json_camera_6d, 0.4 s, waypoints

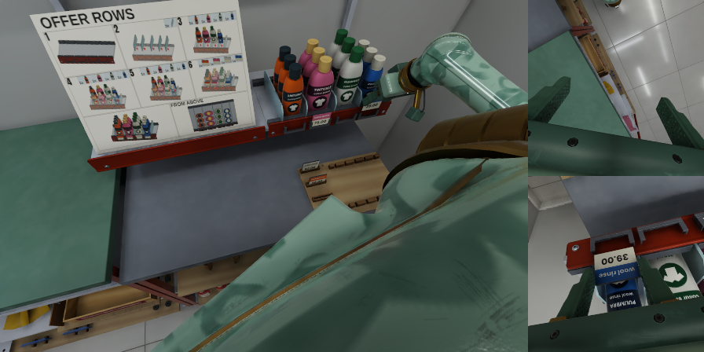R 314 -213 652, -14 4 99, -96 22 -15, 55. L -474 145 32, -1 55 83, -40 76 -51, 110. Base. Head -41 56. Camera 1456, 0 -55 -83
{"right": {"position": [0.314, -0.213, 0.652], "rotation": [0.222, 0.975, -0.011, -0.965, 0.218, -0.148], "gripper": 0.055}, "left": {"position": [-0.474, 0.145, 0.032], "rotation": [0.918, 0.336, -0.212, -0.397, 0.764, -0.508], "gripper": 0.110}, "base": [0.000, 0.000, 0.000], "head": [-0.717, 0.986]}

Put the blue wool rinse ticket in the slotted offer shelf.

{"right": {"position": [0.314, -0.209, 0.659], "rotation": [0.221, 0.975, -0.020, -0.965, 0.215, -0.150], "gripper": 0.045}, "left": {"position": [-0.474, 0.145, 0.031], "rotation": [0.918, 0.336, -0.212, -0.397, 0.764, -0.508], "gripper": 0.110}, "base": [0.000, 0.000, 0.000], "head": [-0.717, 0.986]}
